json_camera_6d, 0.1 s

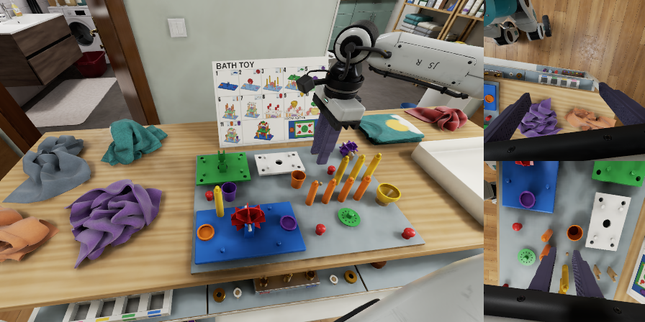R 198 -17 550, 0 73 68, -12 -68 73, 30. L -407 106 126, 0 73 68, -91 28 -30, 128. Base. Head -24 43. Camera 518, 0 -73 -68
{"right": {"position": [0.198, -0.017, 0.550], "rotation": [-0.993, 0.079, -0.089, -0.119, -0.675, 0.728], "gripper": 0.030}, "left": {"position": [-0.407, 0.106, 0.126], "rotation": [0.409, 0.622, -0.667, -0.912, 0.280, -0.299], "gripper": 0.128}, "base": [0.000, 0.000, 0.000], "head": [-0.421, 0.750]}

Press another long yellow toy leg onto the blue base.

{"right": {"position": [0.247, -0.027, 0.563], "rotation": [-0.993, 0.082, -0.084, -0.118, -0.678, 0.726], "gripper": 0.034}, "left": {"position": [-0.407, 0.106, 0.126], "rotation": [0.409, 0.622, -0.667, -0.912, 0.279, -0.299], "gripper": 0.128}, "base": [0.000, 0.000, 0.000], "head": [-0.424, 0.750]}
